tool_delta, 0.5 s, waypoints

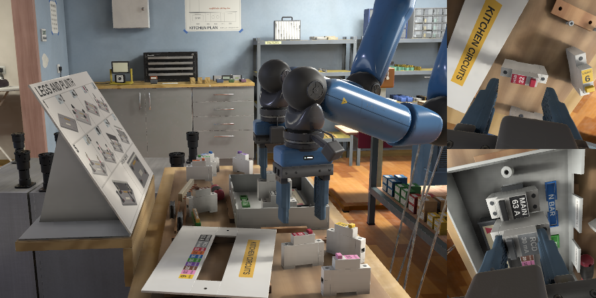R 115 296 1145, 0 100 1, -100 0 -5, 41. L 136 300 863, 0 100 0, 97 0 23, 59. Base. Camera 414, 0 20 98, 100 1 0

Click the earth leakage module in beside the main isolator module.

R501497531500500501490 L501501499 B499500500
